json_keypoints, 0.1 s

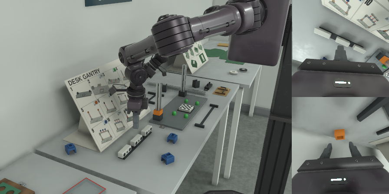R 680 -194 834, 52 44 -73, -65 76 0, 56. L 396 327 873, 0 0 -100, 34 -94 0, 0. Base. Camera -75 1174 1399, 42 -82 -39, -89 -46 2
{"right": {"points": [617.9, -247.4, 921.6, 705.0, -223.2, 834.0, 655.6, -165.4, 833.9]}, "left": {"points": [396.8, 327.2, 992.7, 399.8, 317.2, 872.8, 393.0, 336.0, 872.7]}, "base": [0.0, 0.0, 0.000]}

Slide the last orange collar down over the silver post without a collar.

{"right": {"points": [617.0, -247.1, 912.6, 704.1, -222.8, 825.0, 654.7, -165.0, 824.9]}, "left": {"points": [396.8, 327.3, 992.7, 399.9, 317.3, 872.7, 393.0, 336.1, 872.7]}, "base": [0.0, -0.1, 0.000]}
